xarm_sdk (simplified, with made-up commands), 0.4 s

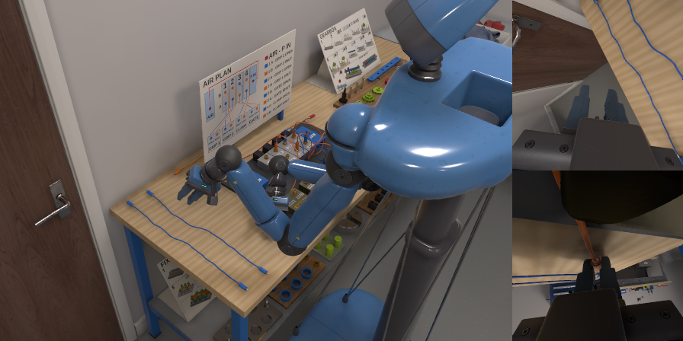R 339 163 25, -36 59 -72, -86 -52 0, 11. L 514 377 231, 53 31 -79, -56 -57 -60, 24. Base. Camera -317 1061 1279, 47 -58 -66, -77 -64 2
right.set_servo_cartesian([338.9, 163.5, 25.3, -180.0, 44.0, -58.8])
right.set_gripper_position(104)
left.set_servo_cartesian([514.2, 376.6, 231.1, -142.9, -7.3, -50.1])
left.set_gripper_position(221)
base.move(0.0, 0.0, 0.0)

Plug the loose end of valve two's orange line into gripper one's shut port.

right.set_servo_cartesian([346.2, 134.5, 81.7, -162.9, 34.2, -35.4])
right.set_gripper_position(1)
left.set_servo_cartesian([514.6, 376.9, 231.2, -142.9, -7.3, -50.1])
